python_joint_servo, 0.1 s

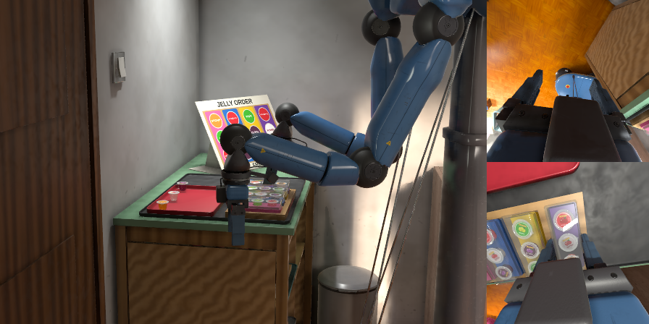R joints 19 -11 125 1 -100 -3, 391 -320 56, 24 -7 -97, -27 -96 0, 51. L joints 1 19 90 0 -109 -1, 545 225 58, 0 0 -100, 0 -100 0, 94. Torso joints 697. Base. Camera 680 1712 524, -10 -98 -19, -99 10 1
right.servo_j([0.332, -0.189, 2.176, 0.011, -1.739, -0.052])
right.gripper.move(0.051)
left.servo_j([0.019, 0.334, 1.575, 0.000, -1.909, -0.019])
left.gripper.move(0.094)
torso.move(0.697)
base.move(0.000, 0.000, 0.000)

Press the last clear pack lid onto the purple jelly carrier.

right.servo_j([0.335, -0.192, 2.149, 0.012, -1.715, -0.054])
right.gripper.move(0.037)
left.servo_j([0.017, 0.338, 1.568, -0.001, -1.908, -0.017])
